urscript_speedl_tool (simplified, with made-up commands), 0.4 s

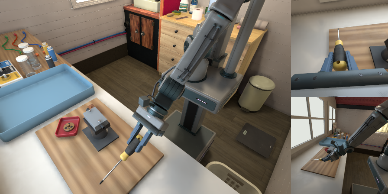R -37 480 294, -54 65 -53, -70 1 72, 30. Camera 616, 0 67 74, 100 0 0

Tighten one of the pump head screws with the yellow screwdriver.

speedl(in_tool([0.091, 0.088, -0.099, -0.02, -0.52, 0.00]), a=5)
rq_move(208)
